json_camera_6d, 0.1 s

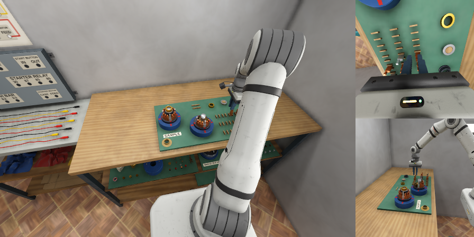R 309 -70 843, 0 67 74, -12 -74 66, 15. Base. Camera 680, 0 -67 -74
{"arm": {"position": [0.309, -0.070, 0.843], "rotation": [-0.993, 0.090, -0.076, -0.118, -0.739, 0.663], "gripper": 0.015}, "base": [0.000, 0.000, 0.000]}

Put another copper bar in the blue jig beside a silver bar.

{"arm": {"position": [0.323, -0.068, 0.854], "rotation": [-0.982, 0.141, -0.124, -0.188, -0.730, 0.657], "gripper": 0.015}, "base": [0.000, 0.000, 0.000]}
